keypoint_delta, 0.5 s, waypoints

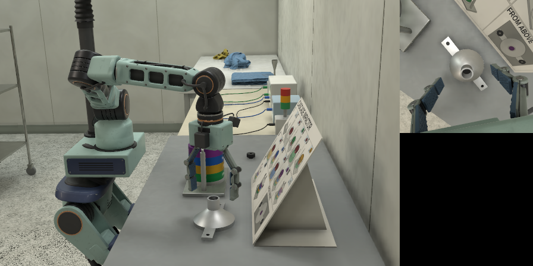R 15 492 1163, 0 100 0, 83 0 -56, 113. Base. Camera 1442, -1 28 96, 100 4 0

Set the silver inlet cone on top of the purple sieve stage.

R499521501556500462449500535
